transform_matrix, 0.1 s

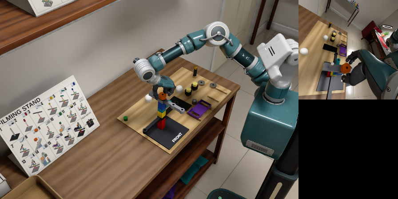R 503 12 245, 0 0 -100, -50 -86 0, 47, tips 15 15 124, 24 78 125, 7 77 125, -10 41 59, -22 40 54. Base. Camera 53 933 1179, 36 -63 -69, -87 -50 1
matrix: 0.864 -0.503 -0.003 0.503 -0.503 -0.864 -0.004 0.012 0.000 0.005 -1.000 0.245; gripper: 0.047; thumb: 0.015 0.015 0.124; index: 0.024 0.078 0.125; middle: 0.007 0.077 0.125; ring: -0.010 0.041 0.059; little: -0.022 0.040 0.054
base: 0.000 0.000 0.000

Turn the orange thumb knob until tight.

matrix: 0.897 -0.441 -0.003 0.504 -0.441 -0.897 -0.004 0.012 -0.001 0.005 -1.000 0.244; gripper: 0.048; thumb: 0.015 0.014 0.124; middle: 0.007 0.078 0.125; ring: -0.010 0.041 0.063; little: -0.021 0.039 0.057
